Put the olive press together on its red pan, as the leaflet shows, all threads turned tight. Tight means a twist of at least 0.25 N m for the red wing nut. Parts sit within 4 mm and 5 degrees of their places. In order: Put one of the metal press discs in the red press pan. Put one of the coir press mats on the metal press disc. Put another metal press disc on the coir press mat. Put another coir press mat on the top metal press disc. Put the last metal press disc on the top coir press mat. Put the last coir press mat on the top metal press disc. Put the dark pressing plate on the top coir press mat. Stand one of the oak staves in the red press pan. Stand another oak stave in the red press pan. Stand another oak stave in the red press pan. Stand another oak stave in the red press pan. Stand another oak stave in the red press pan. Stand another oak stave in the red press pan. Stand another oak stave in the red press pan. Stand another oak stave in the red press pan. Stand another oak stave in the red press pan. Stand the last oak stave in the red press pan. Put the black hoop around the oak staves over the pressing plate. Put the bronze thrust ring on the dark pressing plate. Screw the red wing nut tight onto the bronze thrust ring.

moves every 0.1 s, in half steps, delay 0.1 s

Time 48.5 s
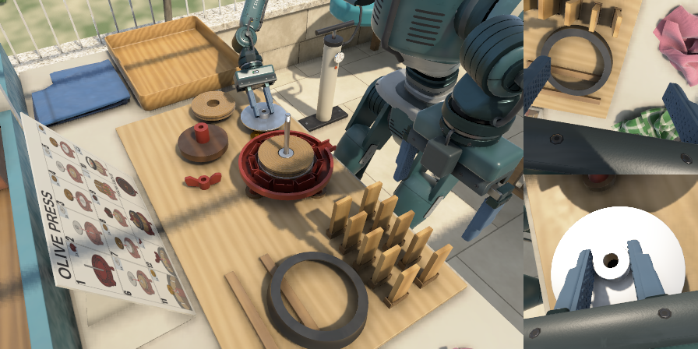C545 R501656466525567430406500466033e510580564 L558598335500600501550500414110e631529343

R512414444e483484489
R516408434500500500500
R516406431
R518406432501500499500
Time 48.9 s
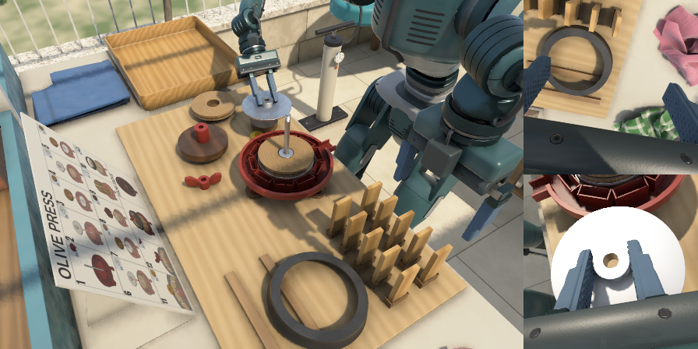C545 R504638454525567430406500466033e506577560 L558598335500600501550500414110e631529343

R516408431
R515410429500500500500
R518418427
R519434420e447472423 Le500502500
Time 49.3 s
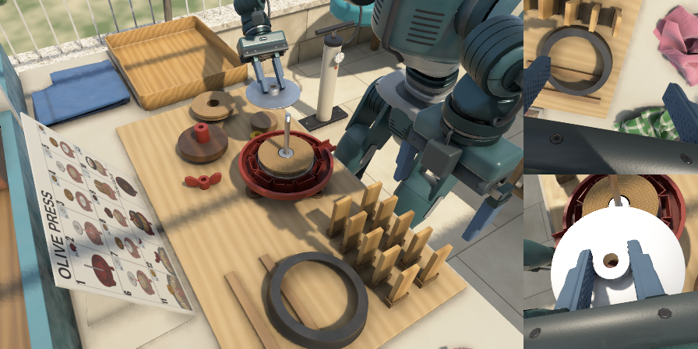C545 R507620439525567430406500466033e497573550 L558598335500600500550500414110e631529343

R521454410
R521476404
R519494408
R515506429
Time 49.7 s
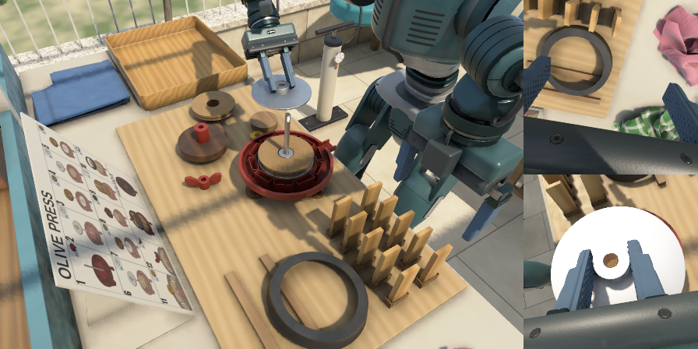C545 R511611420525567430406500466033e486569530 L558598335500600500550500414110e631529343

R509514455
R504514479
R500512494
hold
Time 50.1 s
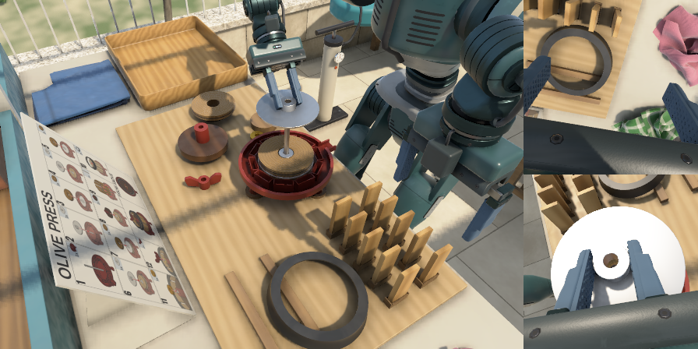C545 R513614412525567430406500466033e484570523 L558598335500600500550500414110e631529343

hold
hold
R500500500
R501504501
R503508503
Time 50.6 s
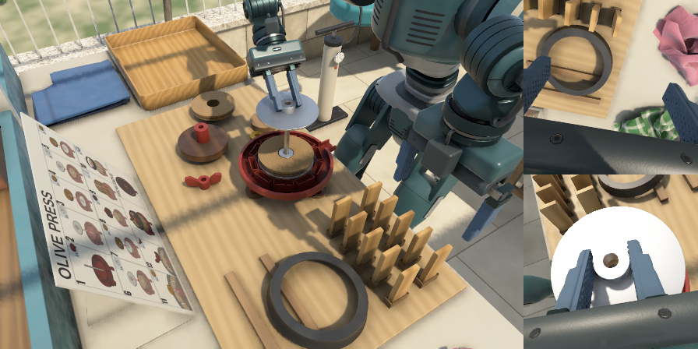C545 R513615412525567430406500466033e484570523 L558598335500600501550500414110e631529343

R503510503
R501510501
R500510500
R500510500
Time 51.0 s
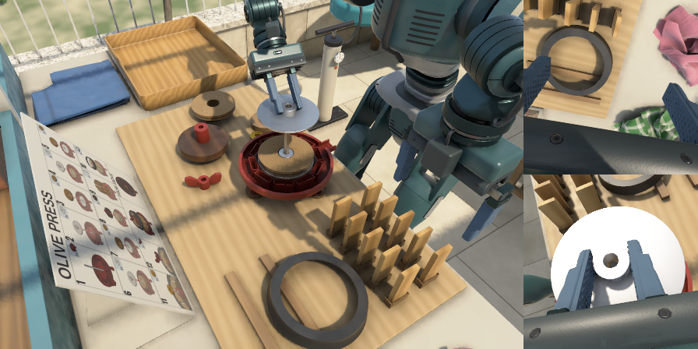C545 R513617412525567430406500466033e484571524 L558598335500600501550500414110e631529343

R500512500
R500512500
R500510500
R500510500
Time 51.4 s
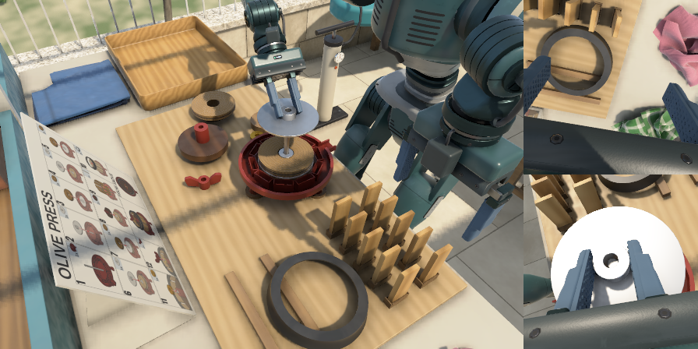C545 R513620412525567430406500466033e484572523 L558598335500600501550500414110e631529343

R500510500
R500512500
R500510500
R500510500
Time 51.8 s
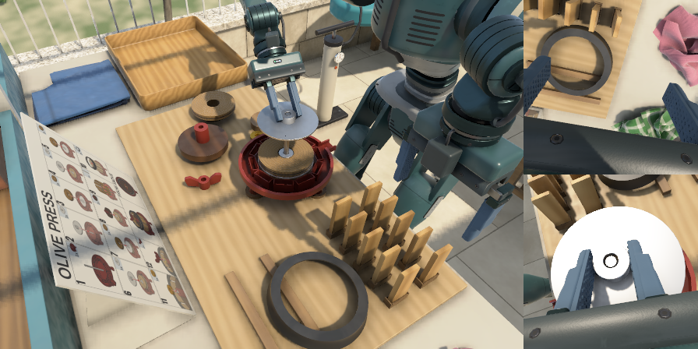C545 R513622412525567430406500466033e484574523 L558598335500600501550500414110e631529343

hold
hold
hold
R501516501e500498494
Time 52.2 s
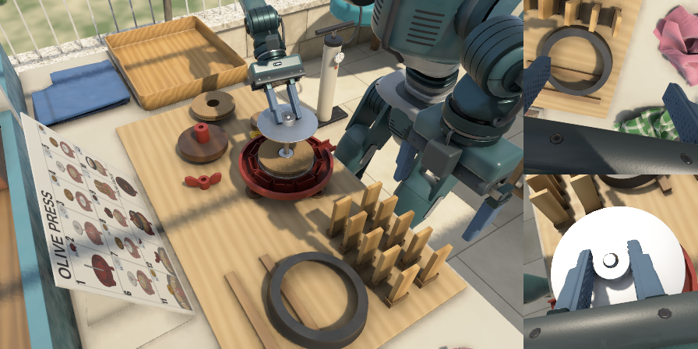C545 R513623412525567430406500466033e484574523 L558598335500600501550500414110e631529343

R501536501
R500562500
R499580501
R499580501
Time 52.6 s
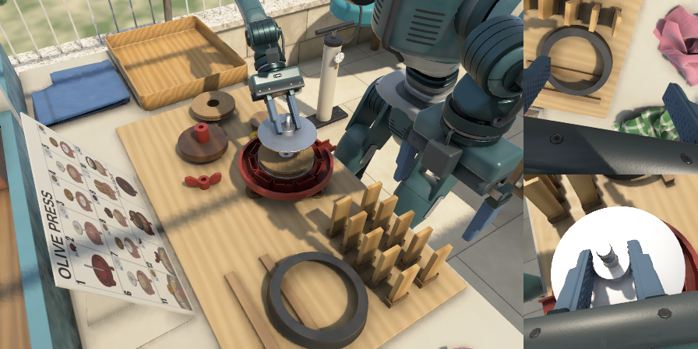C545 R513635412525567430406500466033e484579522 L558598335500600501550500414110e631529343

R500564500
R500540500
R500520500
hold
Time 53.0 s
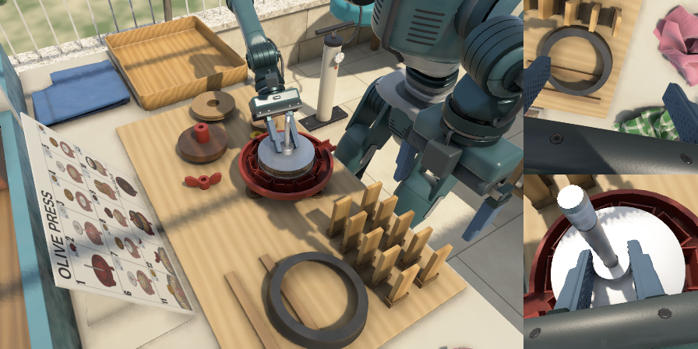C545 R513644412525567430406500466033e485584520 L558598335500600501550500414110e631529343

R500500500
hold
hold
R500500500500500500514
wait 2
